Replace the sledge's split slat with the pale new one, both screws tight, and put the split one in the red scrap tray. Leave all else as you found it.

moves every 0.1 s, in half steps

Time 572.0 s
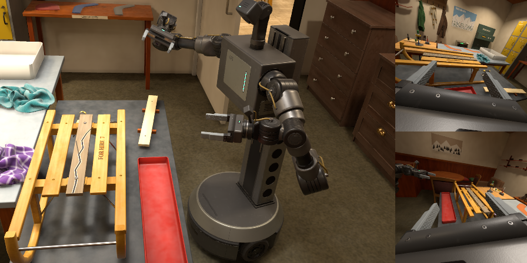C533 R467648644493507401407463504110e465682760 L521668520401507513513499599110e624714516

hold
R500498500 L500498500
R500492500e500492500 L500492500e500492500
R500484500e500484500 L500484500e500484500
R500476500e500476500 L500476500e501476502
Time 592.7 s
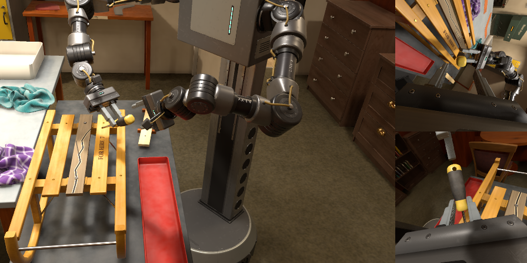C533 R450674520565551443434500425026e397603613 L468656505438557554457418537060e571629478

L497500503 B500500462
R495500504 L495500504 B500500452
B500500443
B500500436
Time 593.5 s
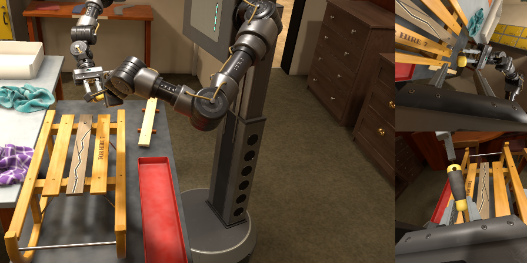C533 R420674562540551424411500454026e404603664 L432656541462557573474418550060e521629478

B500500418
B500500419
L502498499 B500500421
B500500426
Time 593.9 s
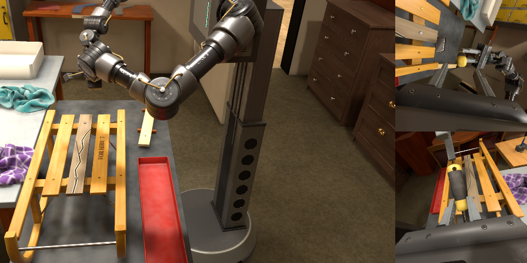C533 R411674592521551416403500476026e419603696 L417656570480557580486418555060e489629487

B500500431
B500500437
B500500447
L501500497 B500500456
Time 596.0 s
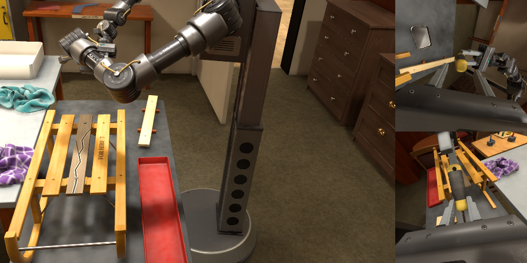C533 R409674623501551414400500499026e444603725 L409661607500557582499418557060e456631511

L501534550
L502532548
L502530543
L500524535
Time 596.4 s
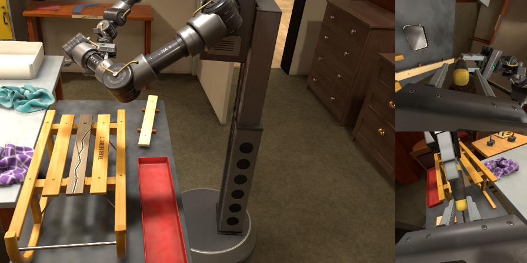C533 R409674623501551414400500499026e444603725 L409667616500557582499418557060e454635519

L499516527
L500510515
L501506506
L501502502
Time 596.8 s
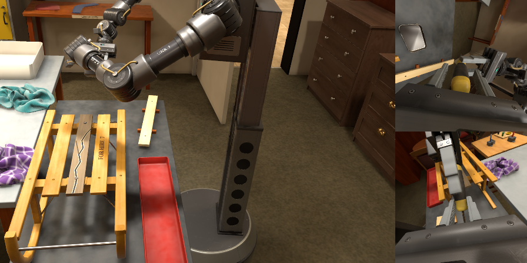C533 R409674623501551414400500499026e444603725 L409670620500557582499418557060e454636522

hold
L502500499500500500460
L500500500500500500460
L500500500500500500460
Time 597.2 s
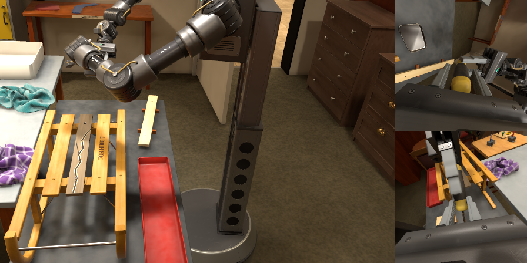C533 R409674623501551414400500499026e444603725 L409670621500557582499418557044e454637522

L500498500500500500460
L502498499500500500470
hold
hold
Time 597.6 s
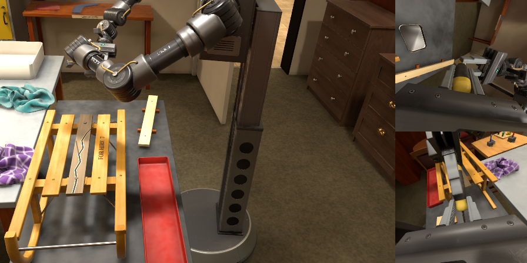C533 R409673623501551414400500499026e444603725 L409670620500557582499418557029e454636522

hold
R500500500500500500524
hold
hold
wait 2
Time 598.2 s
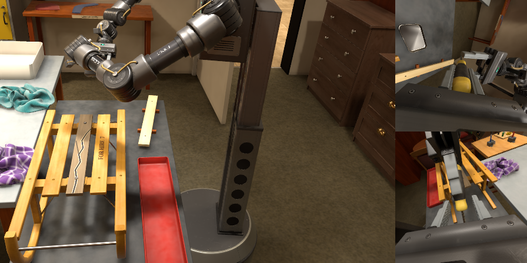C533 R409673623501551414400500499050e444603725 L409670621500557582499418557029e454636522

hold
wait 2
R500494511
R500486524
R501474546 L499498498
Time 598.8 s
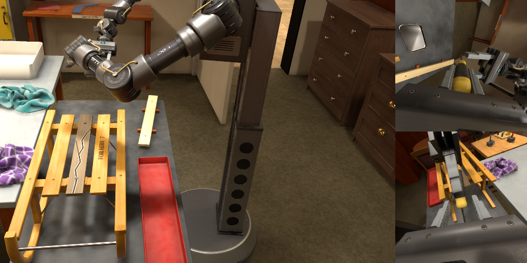C533 R409672626501551414400500499050e444602727 L409670620500557582499418557029e454636522

R502466563500502500484 L500498496500502504500
R502466573502506499500 L501496487494510511500
R504474577505512496500 L500492476489520520500
R508492571506520495500 L498486461484530532500
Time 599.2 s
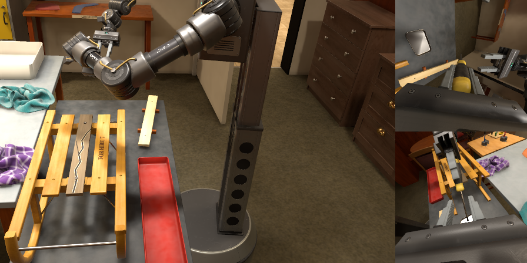C533 R409666642496552415400502505034e451596738 L409669617501562579513422561029e452633521

R510510566508528494500 L499484450478538543500
R512520560510534493500 L498482442475542546500
R512524560512536492500 L497480440475546546500e476424471
R513526558512536492500 L497482440474550545500e477418473
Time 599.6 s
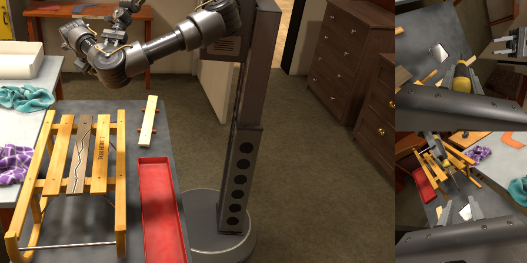C533 R411670654479559422404505529034e460595749 L409665605501575566555444562029e448621515

R513528558509536491500 L498484442473554543500e479412477
R514530560511538491500e538500531 L498486442474556540500e480418485
R514528560512538492500e535496528 L497486444473556537500e484414490
R514526560512536492500 L497488444474558534500e485416496
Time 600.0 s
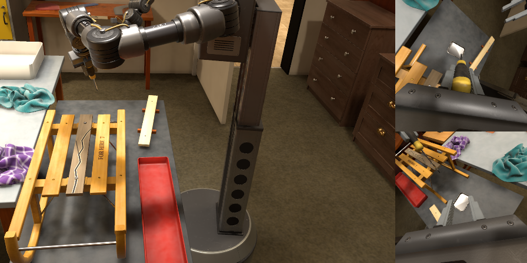C533 R414676667464567435416507554034e468596756 L408663593501587549588476541029e445604511

R516526561512536492500 L497490444475560531500e487414499
R516526561510536493500 L498492446475560527500
R515528561512538492500 L496492447472562526500e491428513
R515528561512538492500 L497496451472564521500e489432520
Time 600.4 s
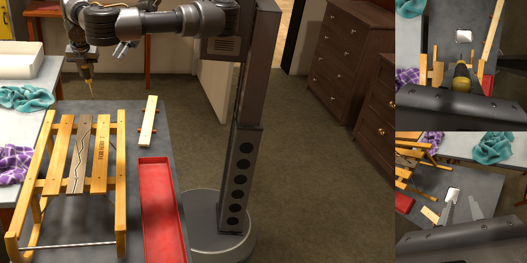C533 R417681679452573452434506575034e474596760 L408661582501595531600498501029e442588512

R516526561512536492500 L497496449473564519500e493438519
R517528562511536491500 L497498449473566514500e494438525
R516526561509536491500 L497498449473566512500e494444527
R514522555510534493500 L496498453475560509500e495450528
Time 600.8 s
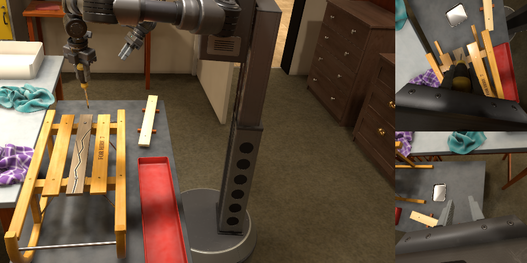C533 R420687692447579470455503589034e478597763 L407661572502599512589504455029e441575517

R515522548510530493500 L497502460479554507500e497454528
R511516534507520497500 L498500470483542506500e499460522
R505510522505512498500 L500500480488526503500
R505504511504506498500 L500500489495512502500
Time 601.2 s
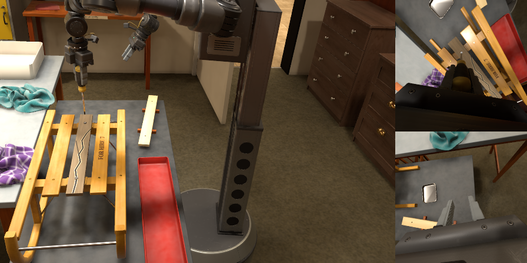C533 R422690699445582482468500595034e479597763 L407662566500600501574500433029e441568521

L500498496498504501500
L499498498
hold
R500500500
hold
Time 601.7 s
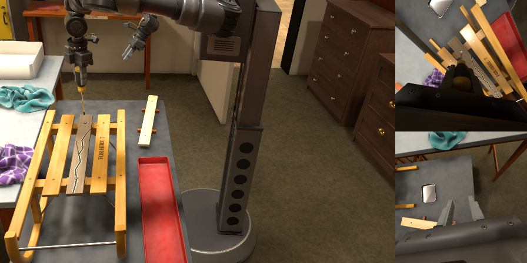C533 R422690699445582482468499595034e479597763 L407661566500600500574500433029e441568521

hold
hold
L503514501500498500500
L503528501500496500500
L501532502
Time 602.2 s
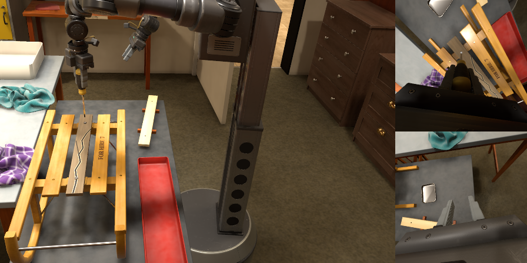C533 R422690699445582482468499595034e479597763 L407665566500600500575500434029e440570521

L500526500
L500520500
R500500500 L502516499500498500500
L502510499500488500500
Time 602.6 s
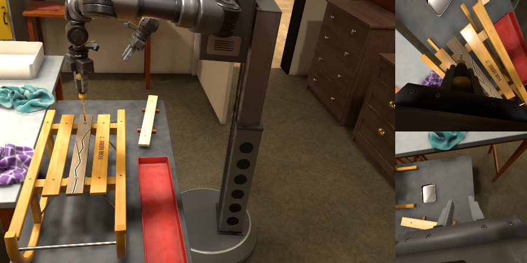C533 R422690699445582482468499595034e479597763 L407669566500600500576500435029e439573522

L500506500501474502500
L500504500501450502500
L502504499500424500500
L502502499500402500500
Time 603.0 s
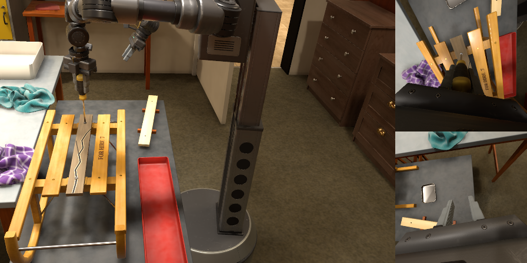C533 R422690699445582482468499595034e479597763 L407670566500600500596500472029e439576521

L500502500500388500500e499512498
L501502502502382499500e500502500
L501502502502380499500
L501504502501380502500e500502500
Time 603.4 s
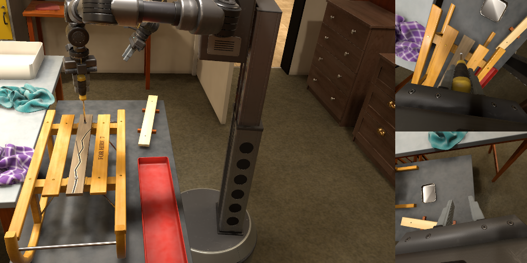C533 R422690699445582482468499595034e479597763 L407670566500600499585500553029e439578521

L501504502503390501500
L501504502503428501500
hold
hold
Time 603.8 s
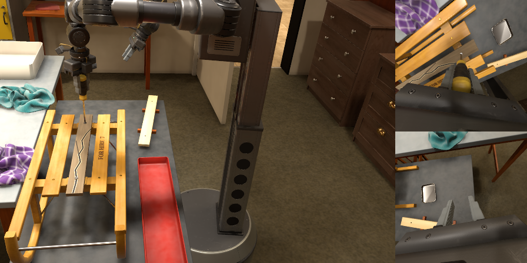C533 R422690699445582482468499595034e479597763 L407670566500600500555500583029e439578520

hold
L499504503502458499500e500490504
L499504503502414499500
L499504503503394501500e501504497
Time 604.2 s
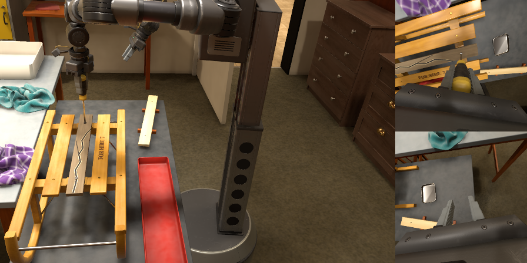C533 R422690699445582482468499595034e479597763 L407670566500600499519500598029e439578521

L499504503501390502500e500502500
L499504503503390501500
L499502503503390501500e500502500
L499502503501390502500e500498500
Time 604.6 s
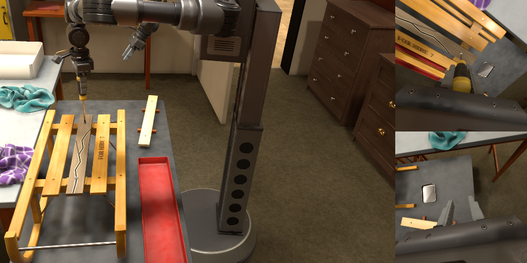C533 R422690699445582482468499595034e479597763 L407671566500600500444500583029e439578521

L499502503501390502500e500496500
L498502501501392502500e501500497
L498502501503390501500
L498502501503388501500e501502497
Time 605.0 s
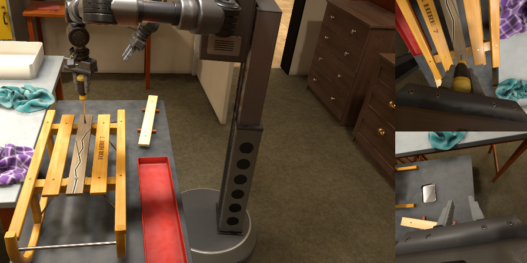C533 R422690699445582482468499595034e479597763 L407671567500600500402500519029e439578521

L498502501503390501500
L498502501503390501500e501496497
L498502501500390500500e500496500
L498502501500390500500
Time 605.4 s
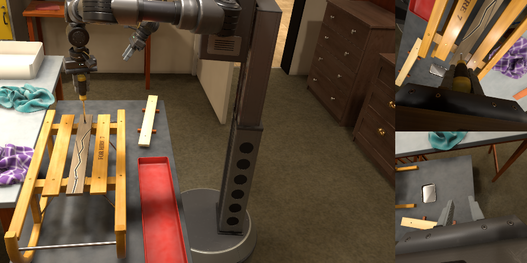C533 R422690699445582482468499595034e479597763 L407671567500600500417500444029e439577521

L498502501500390500500e500502500
L499502498503390501500e502500495
L499502498503398501500
L500502500503432501500
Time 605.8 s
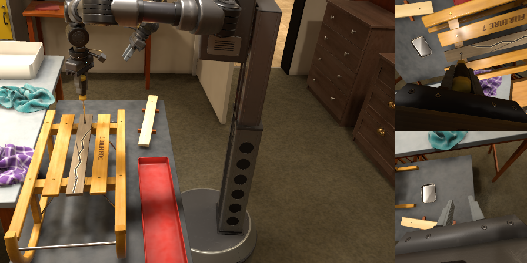C533 R422690699445582482468499595034e479597763 L407671566500600500477500403029e439578521

hold
hold
L500502500500500500500
hold
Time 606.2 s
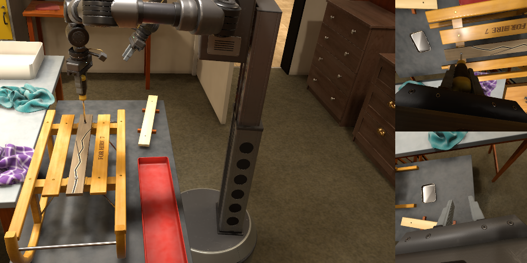C533 R422690699445582482468499595034e479597763 L407671566500600500482500402029e439579520

hold
L500494500502504499500
L500488500502516499500
L500488500500554500500
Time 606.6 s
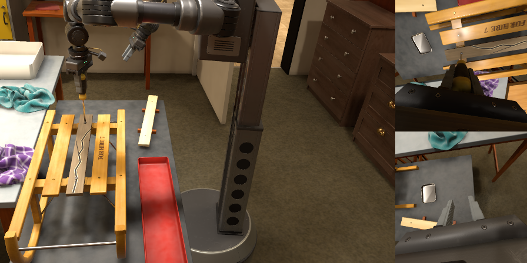C533 R422690699446582482468499595034e479597763 L407669566500600500474501403029e439579520

L502496499501594502500e501476506
L503498501501616502500
L502498499500620500500
L500498500500620500500
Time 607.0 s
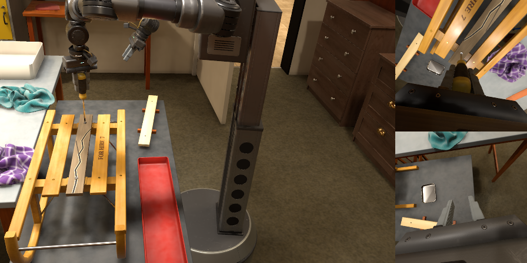C533 R422690699445582482468499595034e479597763 L407669566500600501412500453029e440574521

L500500500498618501500e499474513
L500500500498618501500
L502498499500620500500
L502498499500620500500e501474513
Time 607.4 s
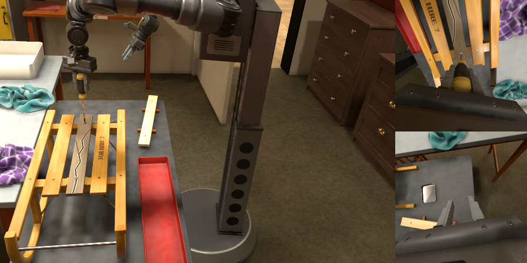C533 R422690699445582482468499595034e479597763 L407669566500600500406500535029e439569524

L502498499500622500500e501486506
L502500499500620500500
L501500497500620500500e501500497
L499498498501620502500
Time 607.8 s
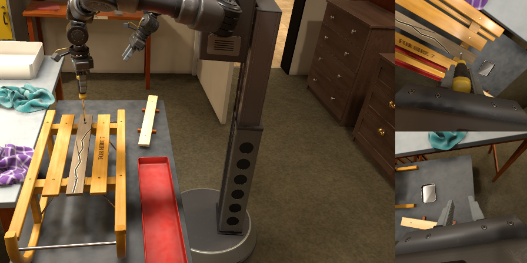C533 R422690699446582482468499595034e479597763 L407669566500600500467500594029e440567525

L502500499500620500500e500504496
L502500499500620500500
L502500499500620500500e500506496
L499498498500620500500
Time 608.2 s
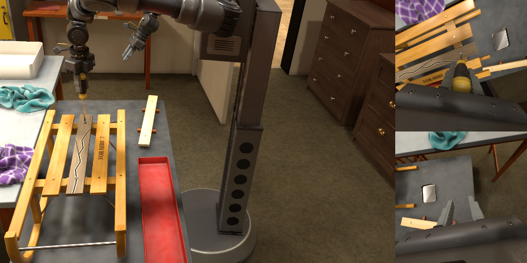C533 R422690699445582482468499595034e479597763 L407669566500600500550500587029e440567524

L499500498500620500500e501500497
L498498501500620500500
L500500500500620500500e499504498
L500498500500620500500
